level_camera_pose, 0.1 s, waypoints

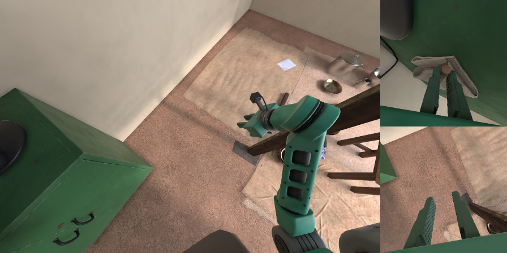R 212 476 207, -19 91 36, 71 -12 69, 32. L -692 401 -106, -68 73 8, 24 33 -91, 13. Base. Camera 1325, 0 93 36, 100 0 0
R553619302481591536571488569032 L327600223432573508524533409013 B500500500

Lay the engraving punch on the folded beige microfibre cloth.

R553619302480591536572488569032 L327600223432573508524533409026
